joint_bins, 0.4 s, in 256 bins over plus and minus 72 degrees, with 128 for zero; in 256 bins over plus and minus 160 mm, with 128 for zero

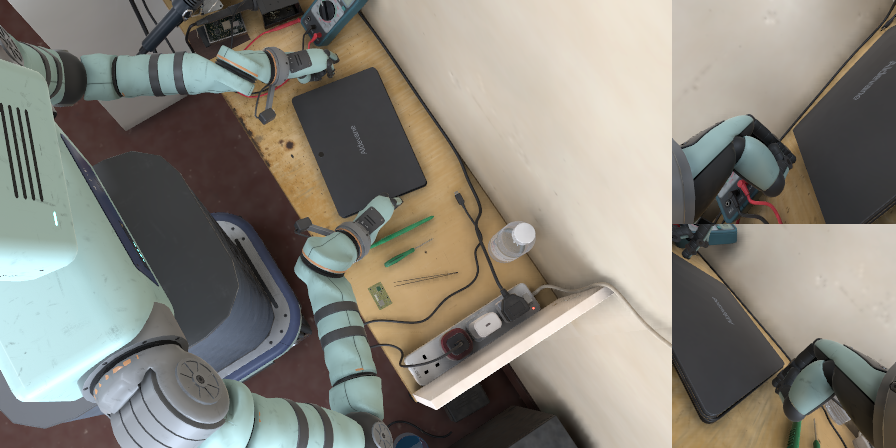R joints 33 42 -73 106 -7 -69 111, 447 -110 19, 41 7 -91, 90 16 41, 0, tips 18 37 68, 14 40 105, 5 37 62. L joints 8 21 -26 99 1 -42 45, 492 157 20, 40 -7 -91, -90 16 -40, 0, tips 18 -37 67, 15 -40 104, 5 -37 62. Torso joints 287. Base. Camera 226 -293 1242, 10 16 -98, 85 -53 0

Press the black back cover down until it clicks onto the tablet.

130 126 126 126 128 127 130 0 128 128 128 128 128 128 128 128 128 128 126 128 127 126 128 128 0 128 128 128 128 128 128 128 128 128 127 128 128 128
